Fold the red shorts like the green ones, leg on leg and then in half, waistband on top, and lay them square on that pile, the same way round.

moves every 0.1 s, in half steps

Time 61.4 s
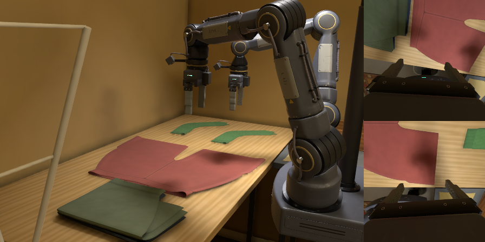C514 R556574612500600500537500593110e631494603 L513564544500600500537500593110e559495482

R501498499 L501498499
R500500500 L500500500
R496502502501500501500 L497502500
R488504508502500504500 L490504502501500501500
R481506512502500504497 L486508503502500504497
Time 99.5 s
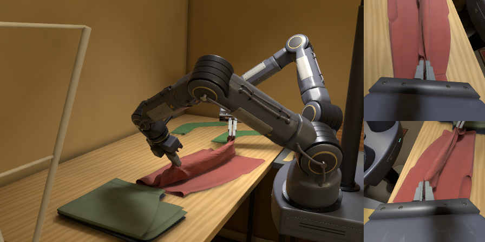C514 R552603610489569429401501516004e620516636 L499611549542580542571500429005e518530468

R450454525500518500500 L471472514501482499500
R449454527500520500500 L470470516503482500500
R447454525500520500500 L470472516503482500500
R446454527500520500500 L470472516500480500500
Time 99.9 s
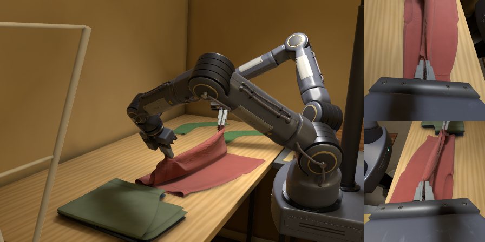C514 R541593616479569431404501529004e619515635 L493605553536580548579501439005e519529469

R446456527500518500500 L468474514500480500500
R449460527500518500500 L468474514501482499500
R450464525501518501500 L471476514503482500500
R452464524501518501500 L471478514503484500500
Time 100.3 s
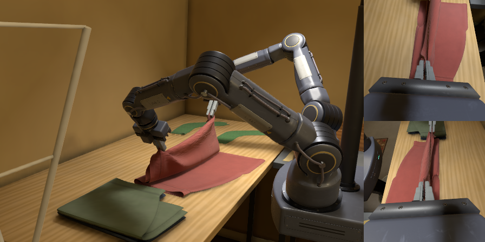C514 R531586621472570434408501540004e615515634 L487601556531579553586500449005e519527471

R456468522500516500500 L472480513500484500500
R456470522500514500500 L475482513500486500500
R459472522500512500500 L475482513500488500500
R463472520501510501500 L476482511500492500500
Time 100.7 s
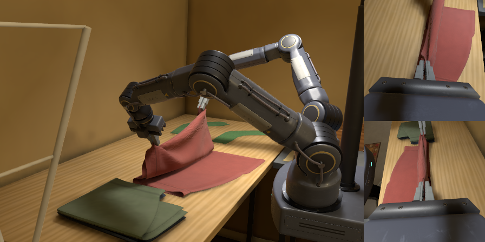C514 R521580626466570437413501549004e611516635 L481597558526579556591500458005e519527473

R467476519501508501500 L479484511500492500500
R470480516 L482488508
R474482514500504500500 L483490506503496500500
R475484513 L485490508
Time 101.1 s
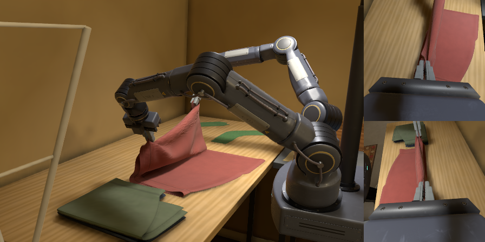C514 R514575630463570439415501553004e607518635 L476595561524578557592500462005e518528475

R481488509 L488490508500498500500
R487492505
R497496500 L499498499
hold
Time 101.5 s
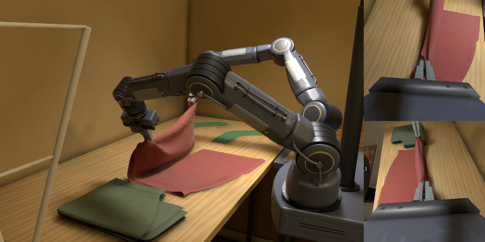C514 R511574631463570439415501553004e604520636 L475594562523579557592500462005e518529477

hold
hold
hold
hold
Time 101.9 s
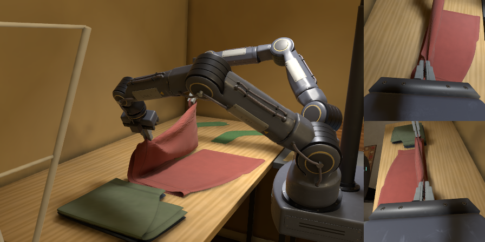C514 R511574631463570439415501553004e604520636 L475594562524579557592500462005e517529477

hold
hold
hold
hold
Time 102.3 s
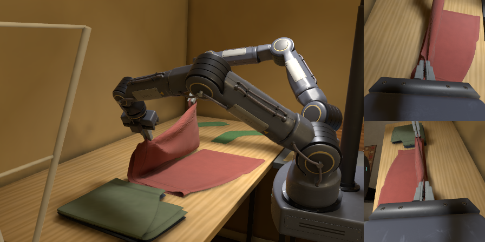C514 R511574631463570439415501553004e604520636 L475594562524579557592500462005e517529477

hold
hold
hold
hold
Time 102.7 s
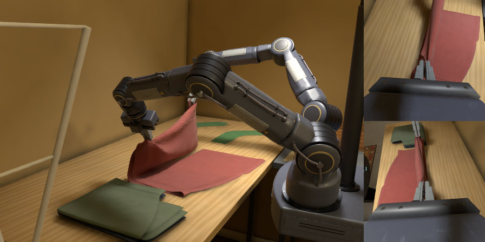C514 R511574631463570439415501553004e604520636 L475594562524579557592500462005e517529477

hold
hold
hold
hold
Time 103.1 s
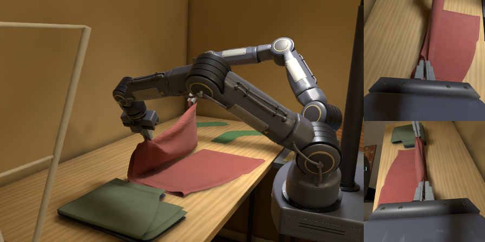C514 R511574631463570439415501553004e604520636 L475594562524579557592500462005e517529477

hold
R504502498 L503500497
R507506495 L506502497
R511508494 L508504494
